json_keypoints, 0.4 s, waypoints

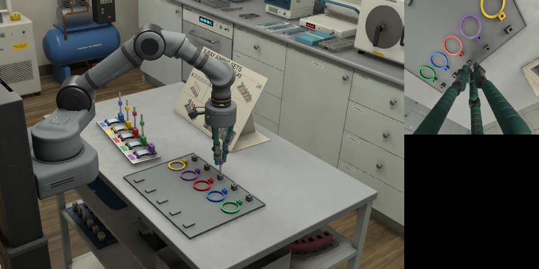R 543 -150 82, 1 -1 -100, 1 100 -1, 16. Base. Camera -405 -1285 951, 54 70 -47, 80 -60 2
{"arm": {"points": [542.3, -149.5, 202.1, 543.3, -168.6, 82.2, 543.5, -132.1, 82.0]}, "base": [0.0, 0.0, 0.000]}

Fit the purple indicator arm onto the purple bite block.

{"arm": {"points": [541.6, -149.1, 216.0, 542.7, -166.2, 96.1, 542.9, -134.0, 95.8]}, "base": [-0.1, 0.0, 0.000]}
